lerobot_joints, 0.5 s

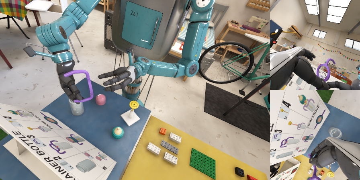R joints 53 11 -44 66 61 -70 139, 592 2 241, 30 91 -28, -4 -29 -96, 3, tips 16 36 124, 21 56 126, 4 53 125. L joints 15 19 -45 105 -70 -41 149, 528 64 315, 77 -62 -14, -60 -66 -45, 92, tips 15 7 124, 21 -100 126, 4 -100 125. Torso joints 441. Base. Camera 795 245 613, -69 -18 -71, -43 88 19
{"right_j1.pos": 53.5, "right_j2.pos": 11.3, "right_j3.pos": -44.4, "right_j4.pos": 66.1, "right_j5.pos": 60.9, "right_j6.pos": -70.2, "right_j7.pos": 138.7, "right_grip.pos": 4, "right_thumb_x.pos": 15.7, "right_thumb_y.pos": 36.2, "right_thumb_z.pos": 124.2, "right_index_x.pos": 21.4, "right_index_y.pos": 56.0, "right_index_z.pos": 125.6, "right_middle_x.pos": 3.9, "right_middle_y.pos": 53.2, "right_middle_z.pos": 125.0, "left_j1.pos": 15.2, "left_j2.pos": 19.0, "left_j3.pos": -44.6, "left_j4.pos": 104.8, "left_j5.pos": -70.1, "left_j6.pos": -41.1, "left_j7.pos": 148.8, "left_grip.pos": 96, "left_thumb_x.pos": 15.4, "left_thumb_y.pos": 6.9, "left_thumb_z.pos": 124.2, "left_index_x.pos": 21.1, "left_index_y.pos": -100.1, "left_index_z.pos": 125.6, "left_middle_x.pos": 4.2, "left_middle_y.pos": -100.4, "left_middle_z.pos": 125.3, "t1.pos": 440.6, "forward.pos": 0.0, "left.pos": 0.0, "turn_left.pos": 0.0}

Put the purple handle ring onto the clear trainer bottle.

{"right_j1.pos": 53.7, "right_j2.pos": 11.2, "right_j3.pos": -44.5, "right_j4.pos": 65.8, "right_j5.pos": 61.0, "right_j6.pos": -70.6, "right_j7.pos": 138.8, "right_grip.pos": 0, "right_thumb_x.pos": 16.7, "right_thumb_y.pos": 42.5, "right_thumb_z.pos": 122.3, "right_index_x.pos": 20.9, "right_index_y.pos": 51.4, "right_index_z.pos": 123.8, "right_middle_x.pos": 4.0, "right_middle_y.pos": 51.9, "right_middle_z.pos": 124.1, "left_j1.pos": 19.7, "left_j2.pos": 16.1, "left_j3.pos": -46.4, "left_j4.pos": 94.3, "left_j5.pos": -80.8, "left_j6.pos": -37.9, "left_j7.pos": 164.0, "left_grip.pos": 75, "left_thumb_x.pos": 15.6, "left_thumb_y.pos": -5.0, "left_thumb_z.pos": 124.3, "left_index_x.pos": 21.0, "left_index_y.pos": -92.5, "left_index_z.pos": 125.7, "left_middle_x.pos": 4.2, "left_middle_y.pos": -90.5, "left_middle_z.pos": 125.2, "t1.pos": 441.0, "forward.pos": 0.0, "left.pos": 0.1, "turn_left.pos": 0.0}
